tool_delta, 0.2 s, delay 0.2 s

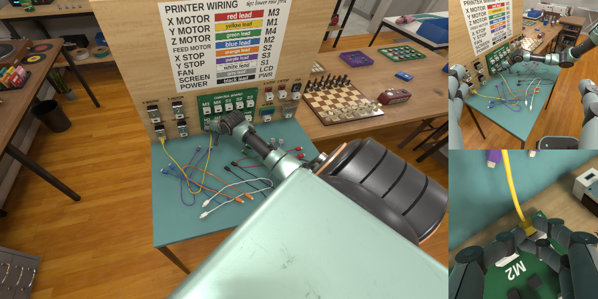R -56 657 639, -38 73 57, -89 -46 0, 0, tips 0 -5 143, 12 18 148, -12 1 141. L -352 192 113, 70 29 65, 68 0 -73, 126, tips 0 75 145, 12 -74 147, -12 -74 147. Base. Camera 746, 0 78 62, 100 0 0

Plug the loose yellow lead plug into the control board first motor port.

R494502506t500522487i500467483m500497498 L500501499
